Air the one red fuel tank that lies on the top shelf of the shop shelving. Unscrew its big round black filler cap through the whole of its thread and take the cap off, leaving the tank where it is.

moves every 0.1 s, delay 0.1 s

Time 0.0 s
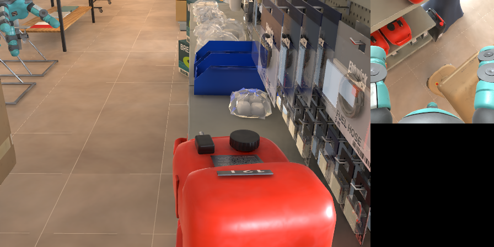C525 R395563520548573452415525454133t500420620i570540620m430540620e346451481

hold
R503500498503503499500t500504500i497498500m503498500
R508500495508508497500t500507500i494496500m506496500
R516499490516516493500t500510500i492495500m508495500
R525499485524526489500t500510499i491495499m509495499
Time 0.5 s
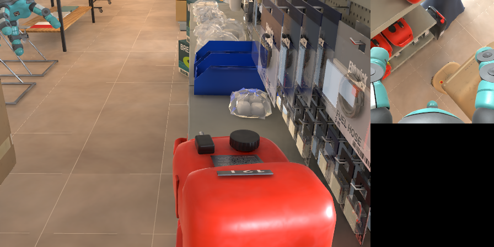C525 R398563519546576454412531464129t500425620i565537620m435537620e345451479

R531500482529533487500t500511499i491495499m509495499
R534500481530537486500t500511500i491495500m509495500
R535500481529539485500t500511500i491495500m509495500
R535500480529540485500t500511500i490494500m510494500
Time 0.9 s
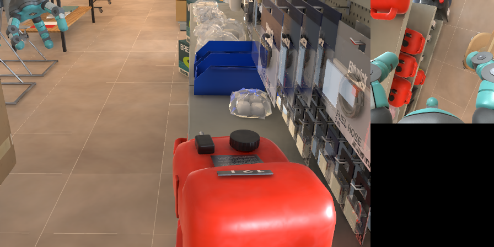C525 R411563511541585466418550527104t500438620i554531620m446531620e341451470

R535500480528541485500t500511500i490494500m510494500
R536501479527542486500t500501500i499500500m501500500
R537501479526542486500t500508499i491495499m509495499
R538501479526542486500t500502500i499499500m501499500
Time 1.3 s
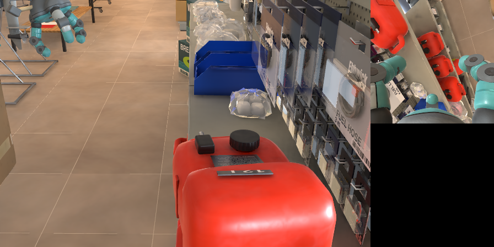C525 R425563504541588476457541581085t500448620i546527620m454527620e340451470

R538501479526542487500t500504500i496498500m504498500
R539502478526542488500t500508499i490494498m510494498
R540502477526543488500t500515496i480489494m520489494
R541502477525544488500t500501500i497499500m503499500
